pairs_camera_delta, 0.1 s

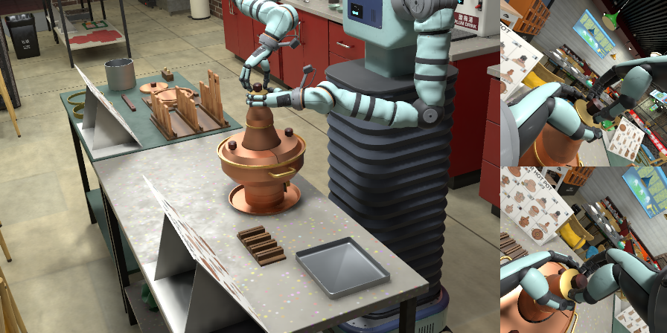R 21 -232 1762, 8 89 44, -92 23 -30, 33, tips 13 16 105, 18 62 105, 3 62 105. L 23 -213 1773, -61 -27 75, 78 -40 49, 52, tips 12 -7 105, 19 -71 105, 4 -72 106. Base. Camera 1687, -7 -90 -44

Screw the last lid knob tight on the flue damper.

R: position x=+0 y=+0 z=+1 rotation rx=-1.7 ry=-20.1 rz=-9.7 thumb thumb_x=+0 thumb_y=+0 thumb_z=+0 index index_x=+0 index_y=+0 index_z=+0 middle middle_x=+0 middle_y=+0 middle_z=+0 | L: position x=+0 y=+0 z=+0 rotation rx=+0.0 ry=+0.0 rz=+0.0 grip=-15 thumb thumb_x=+2 thumb_y=-20 thumb_z=-2 index index_x=-1 index_y=+15 index_z=-2 middle middle_x=+0 middle_y=+7 middle_z=-1 | base forward=+0 left=+0 turn_left=+0.0
